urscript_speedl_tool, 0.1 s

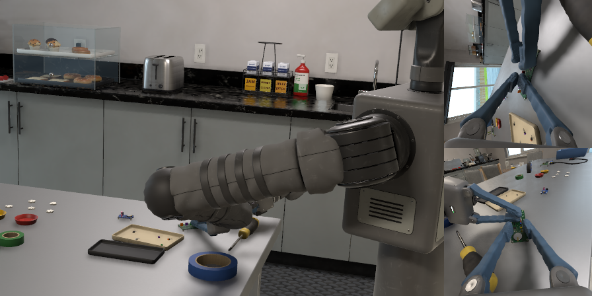R 8 590 1723, -86 32 -39, -42 0 91, 24. L -38 589 1700, -37 41 84, 17 91 -37, 0. Camera 615, 1 22 97, 100 -5 0

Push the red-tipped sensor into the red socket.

speedl(in_tool([0.000, 0.000, 0.000, 0.00, 0.00, 0.00]), a=5) # right
rq_move(206) # right
speedl(in_tool([0.000, 0.000, 0.000, 0.00, 0.00, 0.00]), a=5) # left
rq_move(255) # left
